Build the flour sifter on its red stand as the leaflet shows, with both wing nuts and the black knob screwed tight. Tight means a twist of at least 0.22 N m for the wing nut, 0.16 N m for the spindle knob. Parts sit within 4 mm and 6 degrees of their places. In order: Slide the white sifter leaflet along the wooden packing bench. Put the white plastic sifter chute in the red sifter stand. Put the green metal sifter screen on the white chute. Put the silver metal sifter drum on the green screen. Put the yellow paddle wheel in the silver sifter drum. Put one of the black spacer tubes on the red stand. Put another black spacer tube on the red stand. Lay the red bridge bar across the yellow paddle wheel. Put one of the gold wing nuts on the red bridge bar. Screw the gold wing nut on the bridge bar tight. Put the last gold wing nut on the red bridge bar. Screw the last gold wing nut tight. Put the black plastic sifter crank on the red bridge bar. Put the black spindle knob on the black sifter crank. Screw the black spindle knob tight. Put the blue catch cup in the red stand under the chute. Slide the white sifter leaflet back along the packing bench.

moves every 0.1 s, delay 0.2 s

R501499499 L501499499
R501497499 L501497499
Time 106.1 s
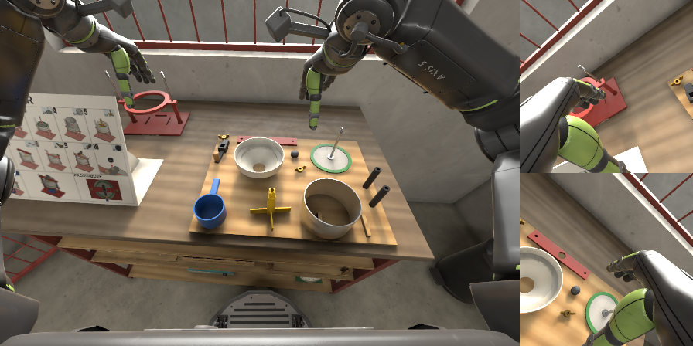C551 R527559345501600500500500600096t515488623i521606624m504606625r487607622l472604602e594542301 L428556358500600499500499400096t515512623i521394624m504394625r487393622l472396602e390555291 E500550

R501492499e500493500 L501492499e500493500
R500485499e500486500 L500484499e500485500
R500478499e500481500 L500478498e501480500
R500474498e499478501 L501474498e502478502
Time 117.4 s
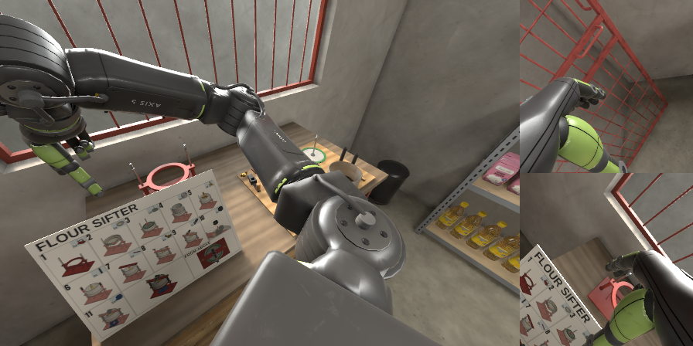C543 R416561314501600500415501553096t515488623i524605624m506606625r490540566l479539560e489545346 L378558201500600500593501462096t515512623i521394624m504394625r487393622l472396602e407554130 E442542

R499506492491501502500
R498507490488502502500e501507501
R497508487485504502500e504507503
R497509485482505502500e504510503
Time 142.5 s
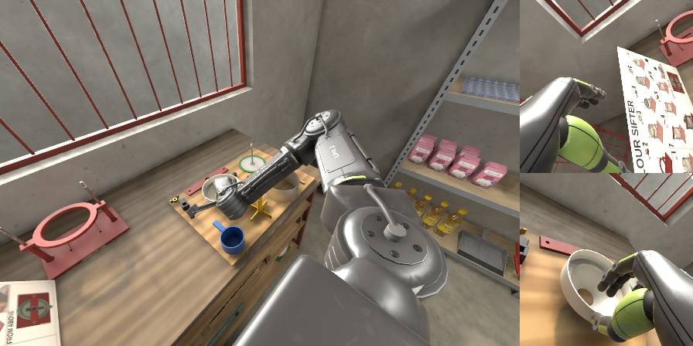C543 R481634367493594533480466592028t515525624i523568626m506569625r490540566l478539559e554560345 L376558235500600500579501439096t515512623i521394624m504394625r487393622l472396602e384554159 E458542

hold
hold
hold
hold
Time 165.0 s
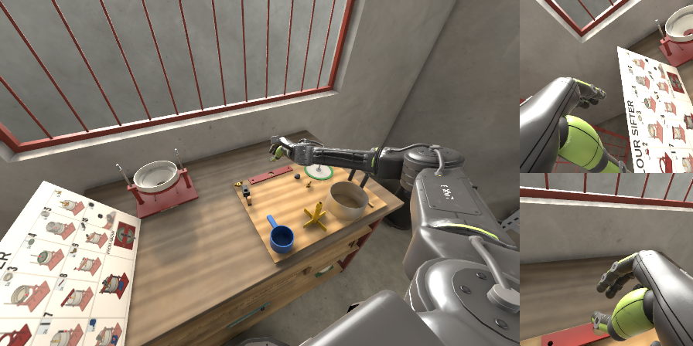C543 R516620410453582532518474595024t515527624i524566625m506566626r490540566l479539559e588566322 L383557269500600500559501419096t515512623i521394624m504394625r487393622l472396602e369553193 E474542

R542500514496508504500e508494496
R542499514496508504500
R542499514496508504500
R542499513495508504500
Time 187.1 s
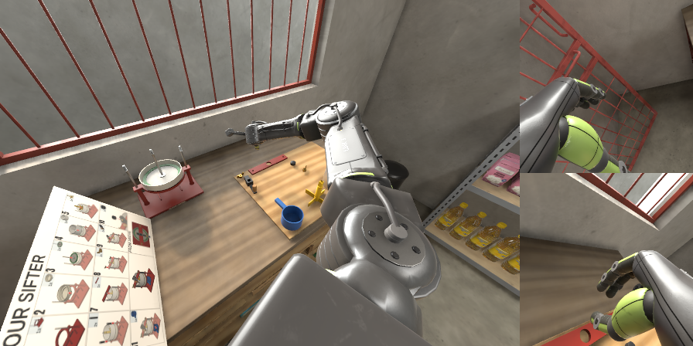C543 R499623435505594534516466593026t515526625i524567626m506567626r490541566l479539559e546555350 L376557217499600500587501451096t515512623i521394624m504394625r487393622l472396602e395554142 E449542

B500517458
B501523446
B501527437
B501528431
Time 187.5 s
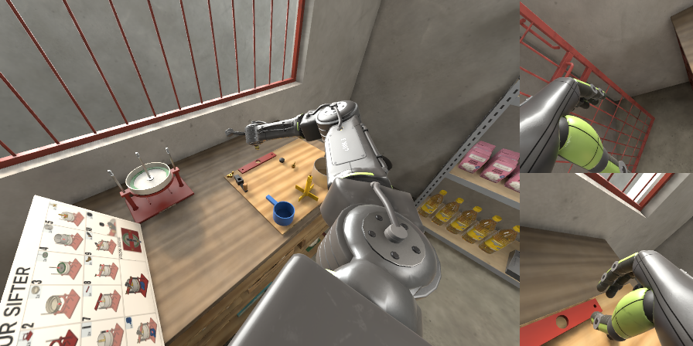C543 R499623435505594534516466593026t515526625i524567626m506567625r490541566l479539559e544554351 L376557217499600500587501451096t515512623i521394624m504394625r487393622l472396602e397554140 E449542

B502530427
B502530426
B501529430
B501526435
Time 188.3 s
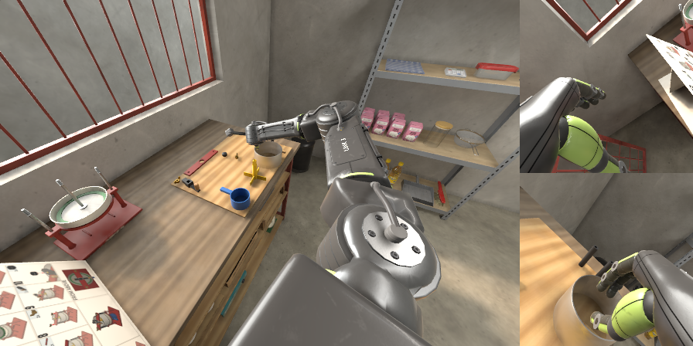C543 R499622435505594534516465592026t515526625i524567626m506567625r490541566l479539559e545555352 L376557217500600500587500451096t515512623i521394624m504394625r487393622l472396602e397554142 E449542

hold
hold
hold
hold
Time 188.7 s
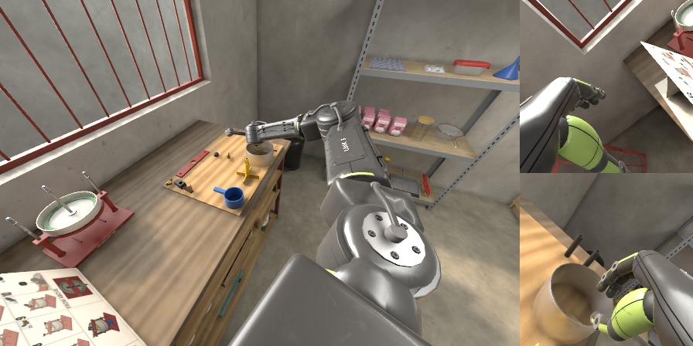C543 R499623435505594534516465592026t515526625i524567626m506567625r490541566l479539559e547555350 L376557217500600500587500451096t515512623i521394624m504394625r487393622l472396602e395554143 E449542

hold
hold
E510500
E535500
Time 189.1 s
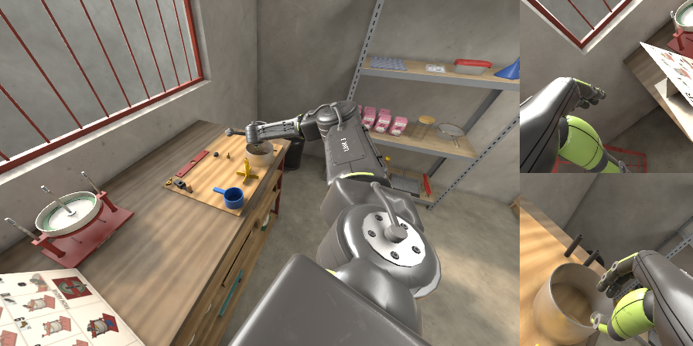C543 R499623435505594534516465592026t515526625i524567626m506567625r490541566l479539559e546555350 L376557217499600500587501451096t515512623i521394624m504394625r487393622l472396602e395554143 E449542

E565500
E586500
E587500
E566500
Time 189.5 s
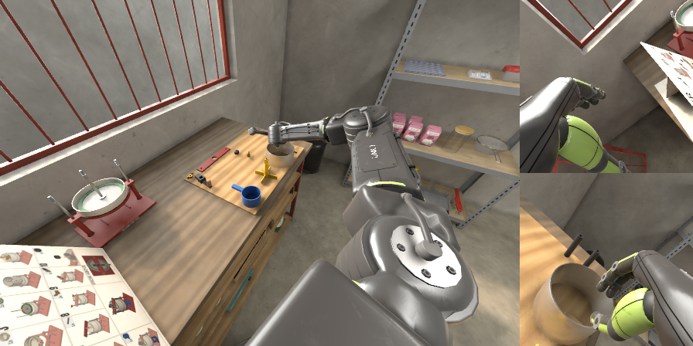C543 R544623430513594532535465587026t515526625i524567626m506567625r490541566l479539559e572555337 L376557244500600500574501433096t515512623i521394624m504394625r487393622l472396602e379554167 E462542

hold
hold
hold
hold
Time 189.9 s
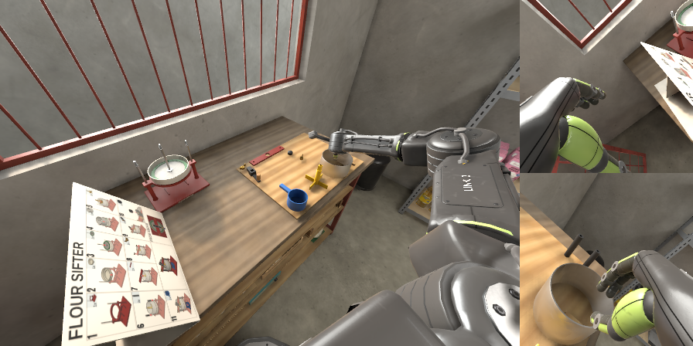C543 R587623415519594529554465577026t515526625i524567626m506567625r490541566l479539559e594555318 L383557270500600500558501419096t515512623i521394624m504394625r487393622l472396602e369554194 E474542

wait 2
R500501499
R498516500
R496530501500499500500
R497524500
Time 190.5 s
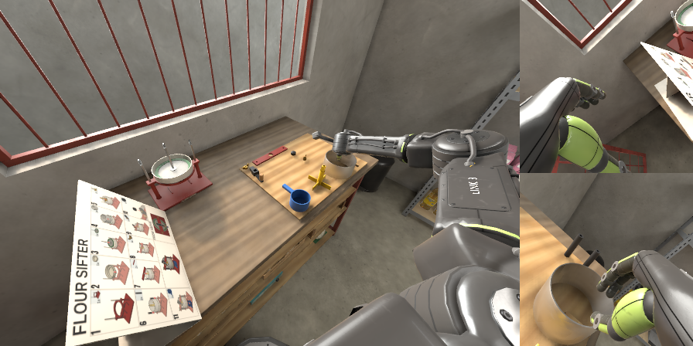C543 R589624415520594529554465576026t515526625i524567626m506567625r490541566l479539559e594556318 L383557271500600500557501418096t515512623i521394624m504394625r487393622l472396602e369554196 E475542

hold
R500499499500500500500
hold
hold
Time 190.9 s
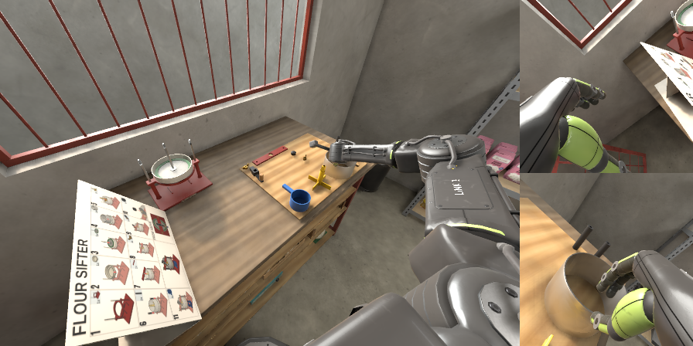C543 R588632415519594528554466577026t515526625i524568626m506567625r490541566l479539559e591558319 L383557271500600500557500418096t515512623i521394624m504394625r487393622l472396602e369554195 E475542

R500498499
hold
hold
R501498499
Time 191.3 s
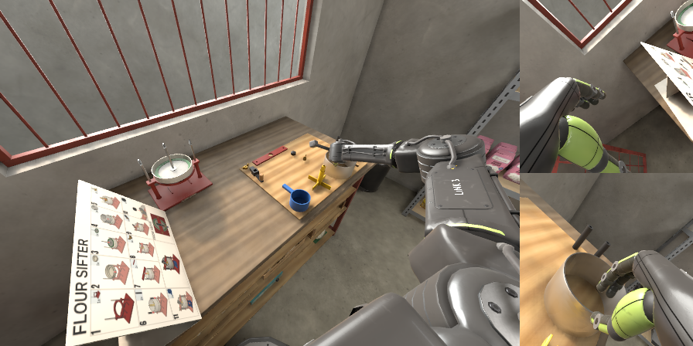C543 R588632415519594528554466577026t515526625i524568626m506567625r490541566l479539559e591559320 L383557271500600500557501418096t515512623i521394624m504394625r487393622l472396602e369554196 E475542

hold
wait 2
R500504499
R501509498
R501515498
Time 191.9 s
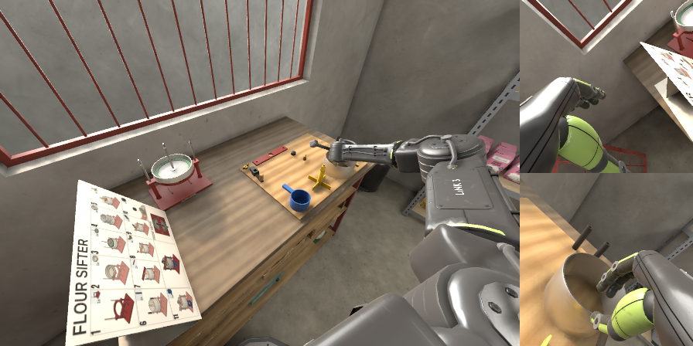C543 R588633415519594528554466577026t515526625i524568626m506567626r490541566l479539559e591559320 L383557271500600500557501418096t515512623i521394624m504394625r487393622l472396602e369554196 E475542

R500518499
R499518499
R500515499
R500510499
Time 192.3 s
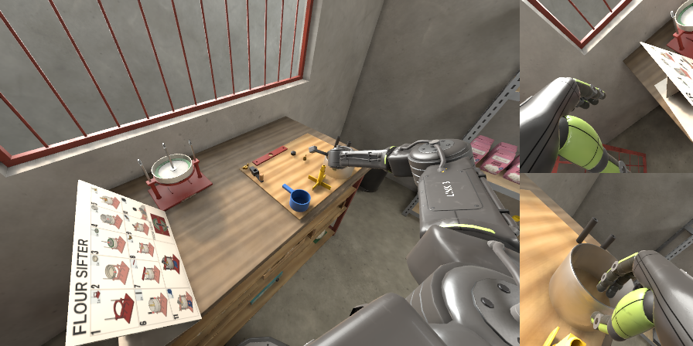C543 R588640415520594528554466577026t515526625i524568626m506567625r490541566l479539559e589563321 L383557271500600500557501418096t515512623i521394624m504394625r487393622l472396602e369554196 E475542

R500506498
hold
R500500499
hold
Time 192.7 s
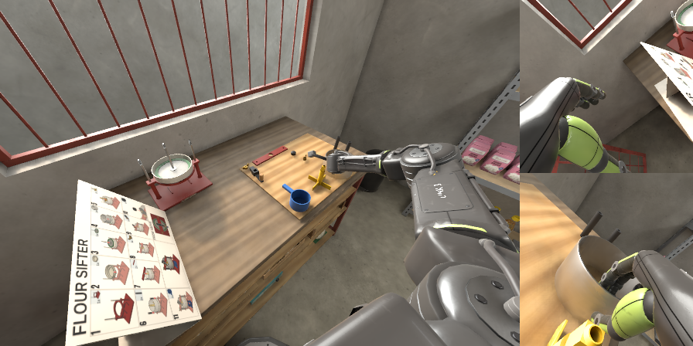C543 R588644415519594528553466577026t515526625i524568626m506567625r490541566l479539559e587565321 L383557271500600500557501418096t515512623i521394624m504394625r487393622l472396602e369554196 E475542

Rt500506500i500494500m500495500
hold
Rt500506500i500494500m500494500
Rt500505500i500494500m500494500
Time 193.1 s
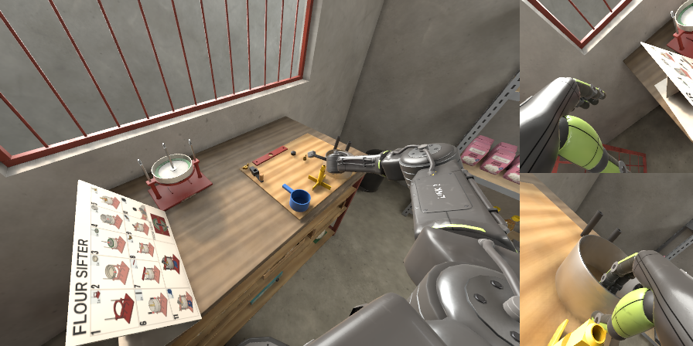C543 R588644415520594528553466577021t515529625i524565626m506565626r490541566l479539559e587565322 L383557271500600500557501418096t515512623i521394624m504394625r487393622l472396602e369554196 E475542

Rt500505500i500494500m500494500
Rt500505500i500494500m500494500
R501498499t500500499i500494500m500494500
Ri500494499m500494499
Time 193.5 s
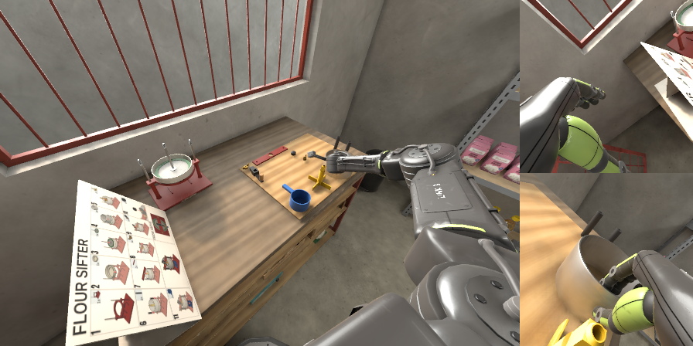C543 R588644415519594528553466577008t515534625i524557626m506557626r490541566l479539559e587565322 L383557271500600500557501418096t515512623i521394624m504394625r487393622l472396602e369554196 E475542

Rt500505499i499498499m500499499
Rt501514496i498496497m499496497r500500498l500501499
Rt502522492i498493496m499493495r500500497l501500497
Rt502523491i498490495m499490494l501500497
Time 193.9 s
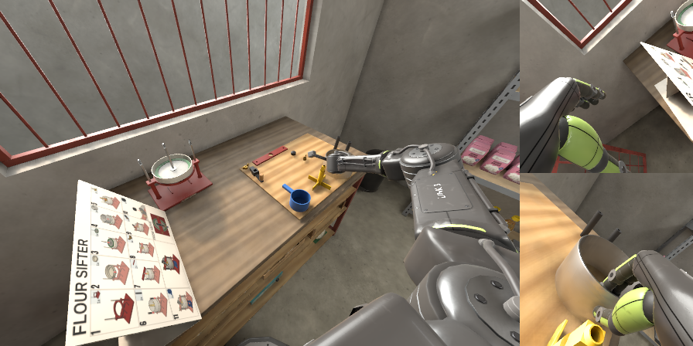C543 R588644415519594528553466577003t515535624i523552625m506553625r490541566l479539559e587565322 L383557271500600500557501418096t515512623i521394624m504394625r487393622l472396602e369554196 E475542

Rt502521492r500500497l501501497
R500492499t502520492r500500497l501501497
R500481499
R496468498500499500500r500500497l500500498
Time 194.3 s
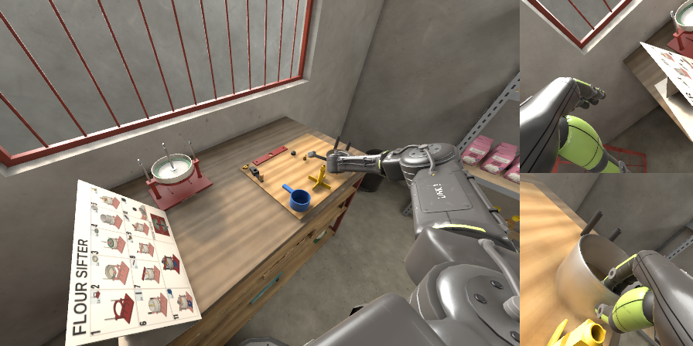C543 R588643415519594528553466577000t515539624i524553625m506553625r490541562l479540555e588564321 L383557271500600500557501418096t515512623i521394624m504394625r487393622l472396602e369554195 E475542

R488457497500497500500
R480450495501496499500r500501497l500500498
R474451494501494499500
R468456493501492500500
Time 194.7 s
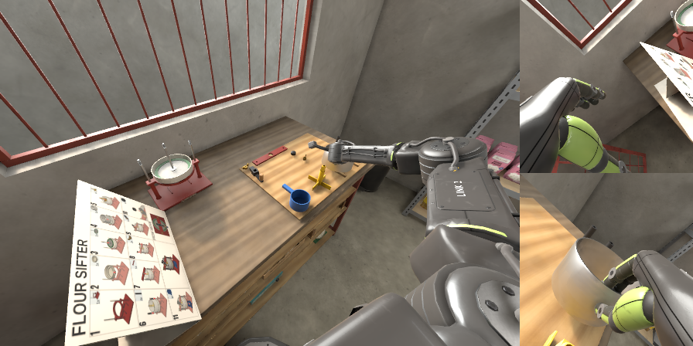C543 R585630414519594528552466579000t515539624i524553625m506554625r490541559l479540553e592559319 L383557271500600500557501418096t515512623i521394624m504394625r487393622l472396602e368554195 E475542

R464462493501492500500r500501498l500501499
R460470492502491500500e498488501
R455477491502489500500
R452481490502488500500
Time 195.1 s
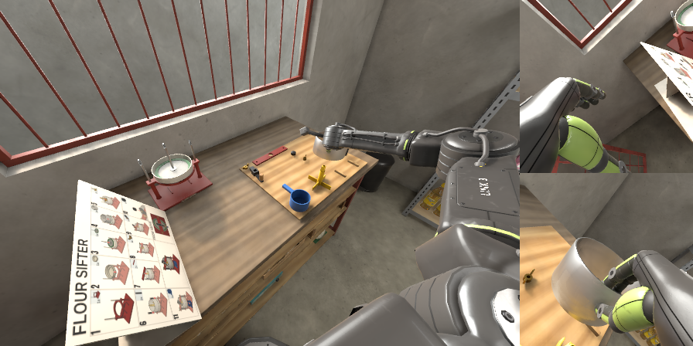C543 R569612411515594532541465584000t515539624i524553625m506554625r490542556l479541551e596552316 L383557271500600500557501418096t515512623i521394624m504394625r487393622l472396602e368554196 E475542

R450484489501488500500
R449486489501488500500
R449487489502488500500e485494510
R450486489502488500500e484493510
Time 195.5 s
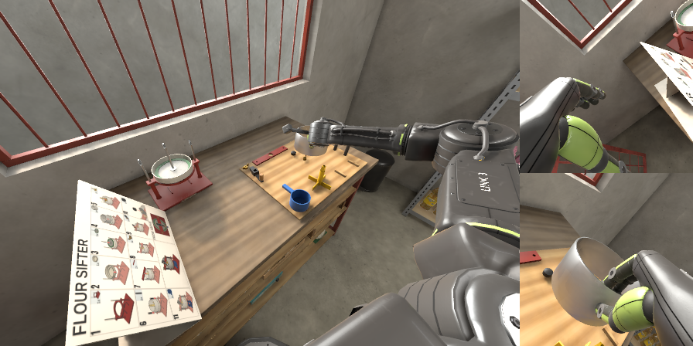C543 R547605408509593535525464590000t515539624i524553625m506554625r490542556l479541551e592550319 L384557271500600500557500418096t515512623i521394624m504394625r487393622l472396602e369554196 E475542

R450485489502488500500e483494510
R450486489502488500500e480494511
R450487490502488500500e479495511
R450486490501488501500e479494510
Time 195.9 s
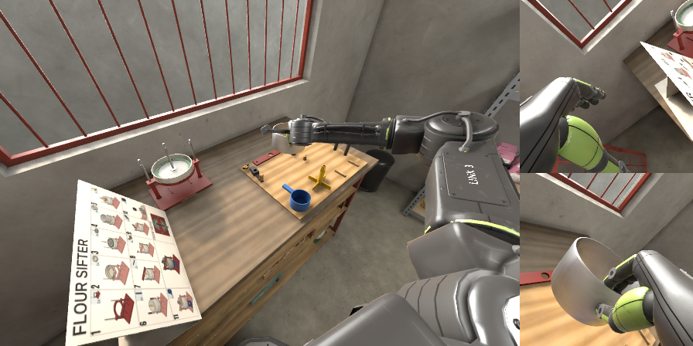C543 R525600404503592538509462592000t515539624i524553625m506554625r490542556l479541551e585547323 L384557271500600500557500418096t515512623i521394624m504394625r487393622l472396602e369554196 E475542

R449486489501488501500e477494510
R450486490502488500500e474493510
R451487490502488500500e474494509
R451486490502488501500e474495508
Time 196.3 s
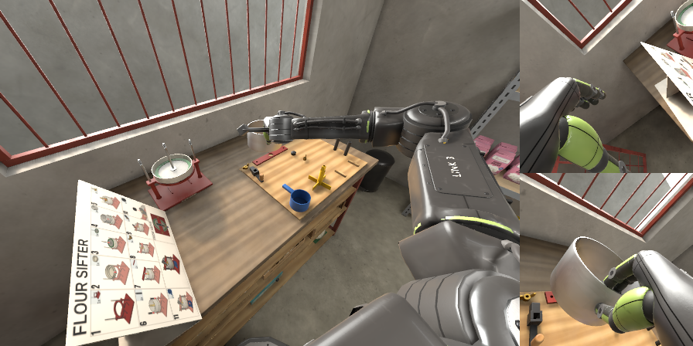C543 R503595400496592539493461592000t515539624i524553625m506554625r490542556l479541551e575544327 L384557271500600500557501418096t515512623i521394624m504394625r487393622l472396602e369554195 E475542

R451486490502488501500e473494507
R450486489502488501500
R451486490502488500500
R451486490502488500500
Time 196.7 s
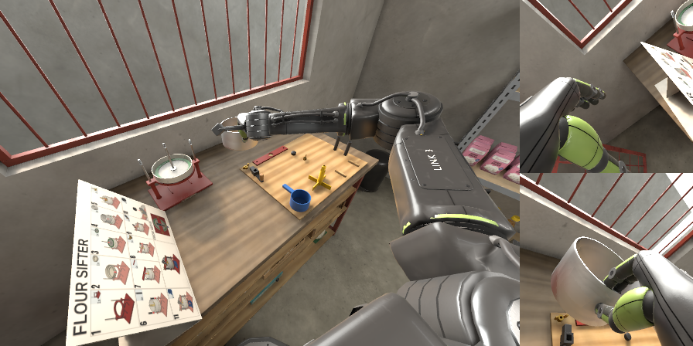C543 R480590396488591539477459588000t514539624i524553624m506554625r490542556l479541551e564542331 L384557271500600500557501418096t515512623i521394624m504394625r487393622l472396602e369554195 E475542

R451486490502488501500e467494503
R451487490502488501500e467493501
R450486490502488501500
R449487490502488501500
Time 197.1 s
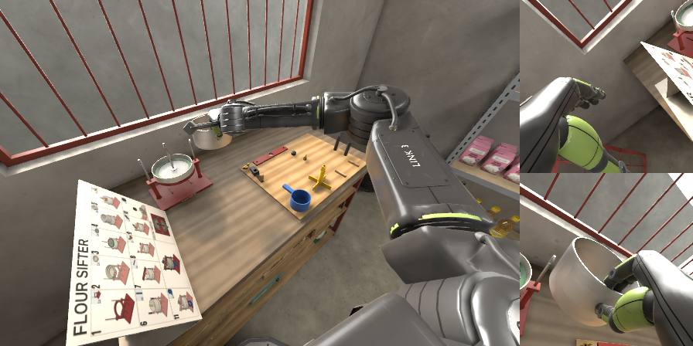C543 R458585393482591538461458582000t514539624i524553624m506554625r490542556l479541551e550540332 L384557271500600500557501418096t515512623i521394624m504394625r487393622l472396602e369554195 E475542

R450490490502488501500
R450493490502488501500e461502495
R449496490501487502500e458503493
R458499492501489502500
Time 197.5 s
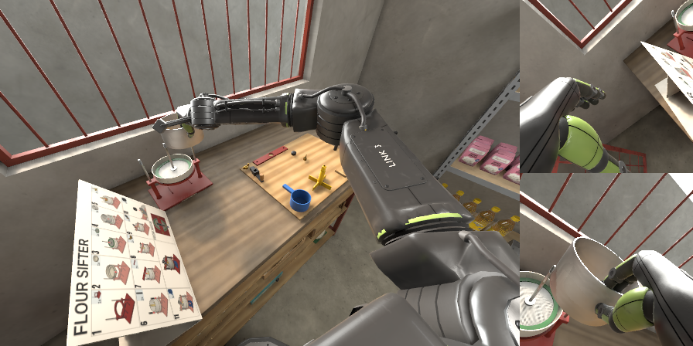C543 R435581389475590535447457573000t514539624i524553624m506554625r490542556l479541551e534540331 L384557271500600500557501418096t515512623i521394624m504394625r487393622l472396602e369553195 E475542

R475503495501494501500
R491504498501497501500t504520492i498491497m499487493r499501500l500501500
hold
hold
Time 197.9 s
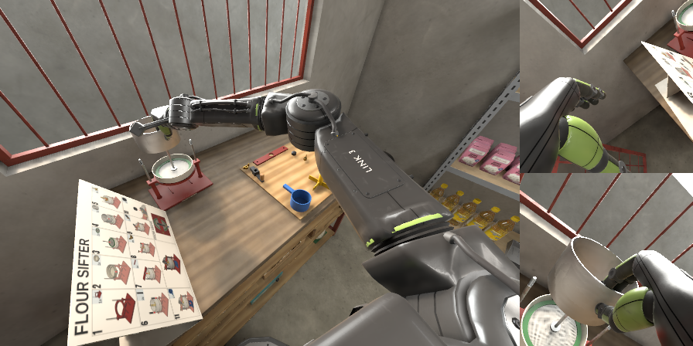C543 R422583387471590533440456566000t514539624i524553625m506555625r490542556l478541551e524542329 L384557271500600500557500418096t515512623i521394624m504394625r487393622l472396602e370553196 E475542

hold
R501498498501500501500
hold
R502498499
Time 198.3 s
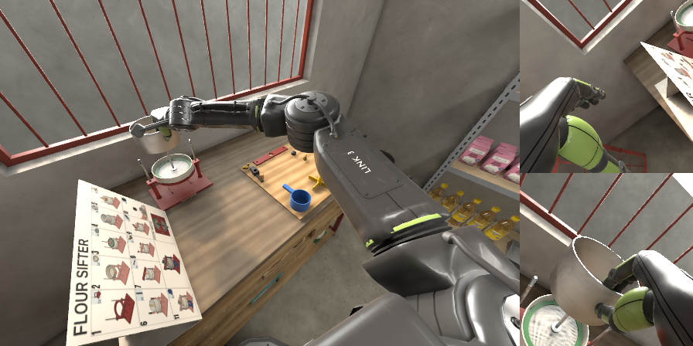C543 R422583387470589533440455566000t515539624i524553625m506554625r490543556l478542551e524542329 L384557271500600500557501418096t515512623i521394624m504394625r487393622l472396602e369553196 E475542

hold
hold
hold
R503498499
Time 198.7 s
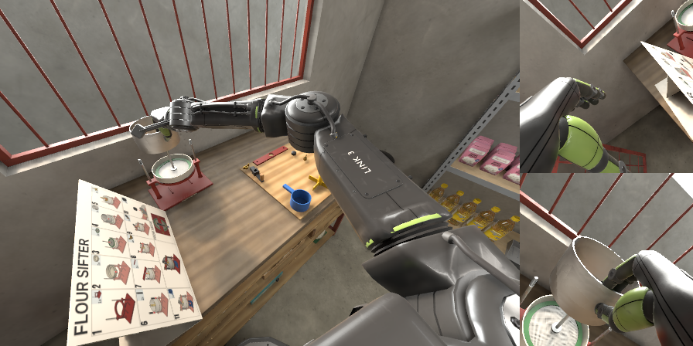C543 R422583387470589533440455566000t515539624i524553625m506554625r490543556l478542551e524542329 L384557271500600500557500418096t515512623i521394624m504394625r487393622l472396602e369553196 E475542

hold
R503497500
hold
hold
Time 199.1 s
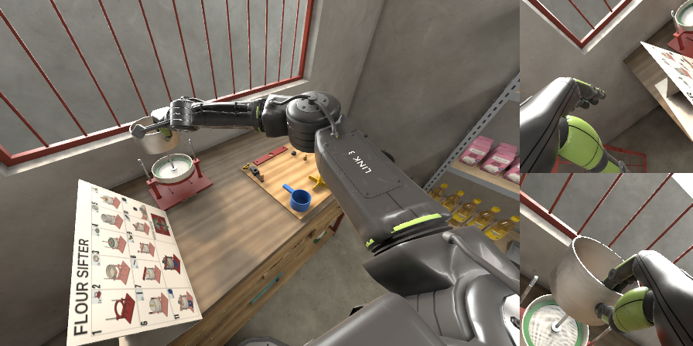C543 R423583387470589533440455566000t515539624i524552625m506554625r490543556l478542551e524542329 L384557271500600500557501418096t515512623i521394624m504394625r487393622l472396602e369553196 E475542

R503501501
R505505502500501502500
R506512504500501503500
R506518504
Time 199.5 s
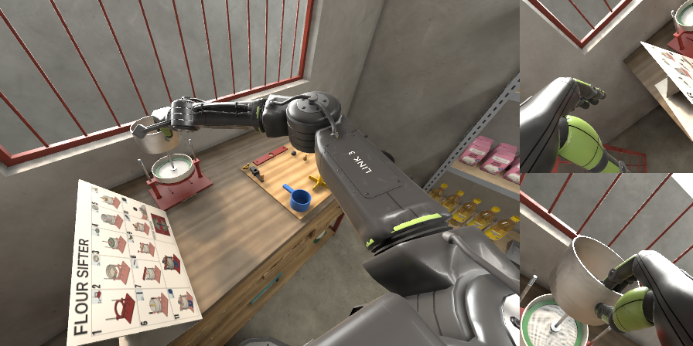C543 R423584388469589533440455567000t515539624i524552625m506554625r490543556l478542551e525543329 L384557271500600501557501418096t515512623i521394624m504394625r487393622l472396602e369554196 E475542

R504527503500500502500
R502533501e495521501
R501537499
R501537498
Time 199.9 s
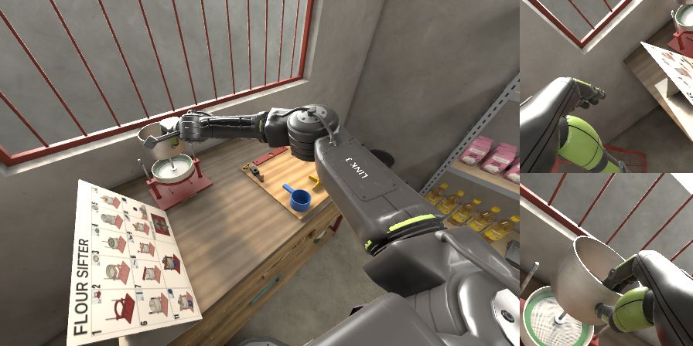C543 R424596389468589533442454567000t515539624i524553625m506554625r490543556l478542551e525551330 L384557271500600500557501418096t515512623i521394624m504394625r487393622l472396602e369553196 E475542

R502535499
R502531500
R501522500
R501513499
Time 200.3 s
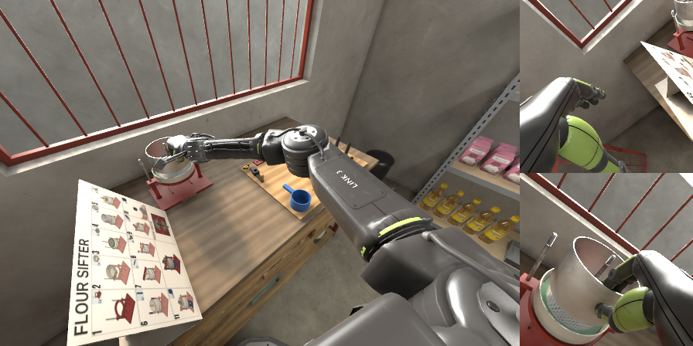C543 R424612389468589533441454567000t515539624i524553625m506554625r490543556l478542551e524562330 L384558271500600500557500418096t515512623i521394624m504394625r487393622l472396602e369554195 E475542

R501505499
R502503499
hold
hold
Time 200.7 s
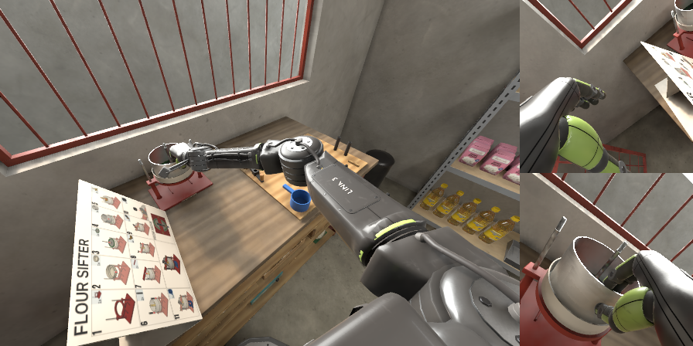C543 R424617389468589533441454567000t515539624i524552625m506554625r490543556l478542551e523565329 L384557271500600501557501418096t515512623i521394624m504394625r487393622l472396602e369553196 E475542

hold
R501499499500500500500
R501499498500500499500
Rt505521492
R502499498500500500500
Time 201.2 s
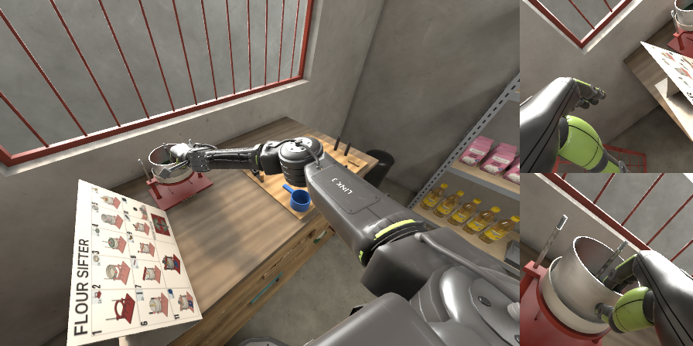C543 R424617389468589532441454567000t515539624i524552625m506554625r490543556l478542551e523565329 L384557271500600500557501418096t515512623i521394624m504394625r487393622l472396602e369554196 E475542

R502499499
hold
R501499499500500500500t503516494i498493497m499491495
Rt501505498i499498499m500497498
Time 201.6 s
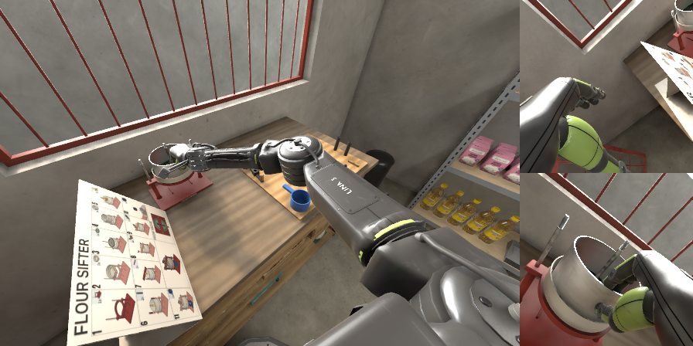C543 R424617389469589532441455567000t515539624i524553625m506554625r490543556l478542551e522565329 L384557271500600501557501418096t515512623i521394624m504394625r487393622l472396602e369554196 E475542

Rt500499500i500501500m500501500
Rt500497500i500503500m500503500
Rt500495500i500504500m500505500
Rt500489500i501512499m500511499r500498503l501498502
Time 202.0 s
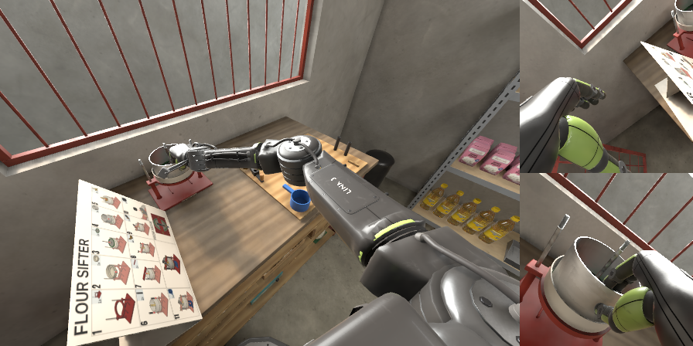C543 R424617389469590532441456567002t515538624i524554625m507555625r490543556l478542551e522565329 L384558271500600500557501418096t515512623i521394624m504394625r487393622l472396602e369554196 E475542

R502499500t500492500i500510500m500508500r500497504l501497503
Ri500506500r500498507l500499504
R502498500l500499503
R502491499r500500504
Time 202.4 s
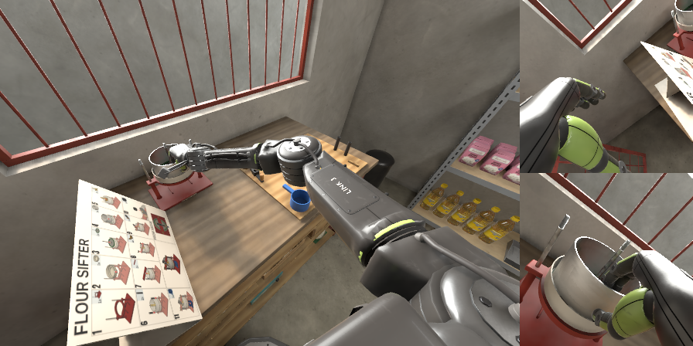C543 R424617389469590532441456567022t515528624i524565625m507565625r490540560l479539554e522565329 L384557271500600500557501418096t515512623i521394624m504394625r487393622l472396602e369554196 E475542

R502481499l500500502e499485502
R502469499t500501501r500500502l501500502e502475502
R502465499
R501475499l501500502
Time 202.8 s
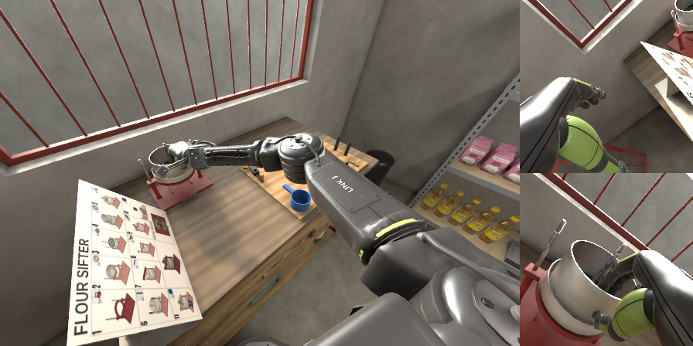C543 R424612389469589532441455567023t515528624i524565625m507566625r490540564l478539557e523559330 L384557271500600500557500418096t515512623i521394624m504394625r487393622l472396602e369554196 E475542

R501490499
Rl500500502
Rl500500501
hold
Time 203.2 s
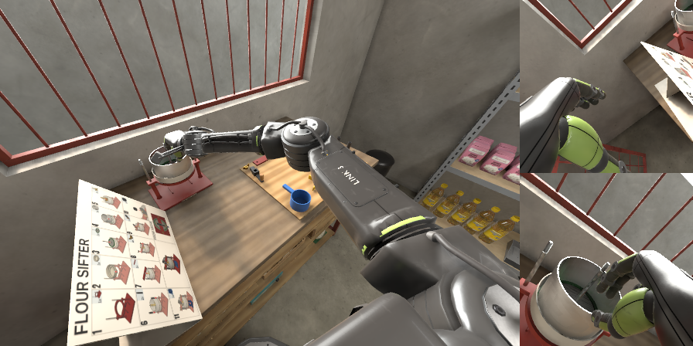C543 R424604389469590532441455567022t515529625i524565625m507566625r490540566l479539559e524555330 L384557271500600501557501418096t515512623i521394624m504394625r487393622l472396602e369554196 E475542

hold
hold
R501499498
hold
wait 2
